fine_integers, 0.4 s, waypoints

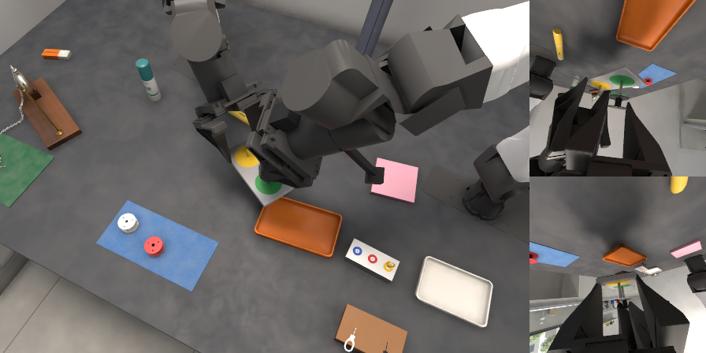R 245 -82 906, 27 64 -72, -92 39 0, 55. L 273 -10 944, 20 -72 -67, 95 30 -3, 29. Camera 502 131 1385, -42 -28 -86, -54 84 -1
24529,-8199,90626,-13505,20365,5443,5548,27324,-1022,94422,14070,19428,-6682,2918

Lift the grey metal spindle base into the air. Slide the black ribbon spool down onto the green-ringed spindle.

24638,-8284,90718,-13390,20432,5407,4581,27324,-1022,94222,14075,19409,-6637,2819
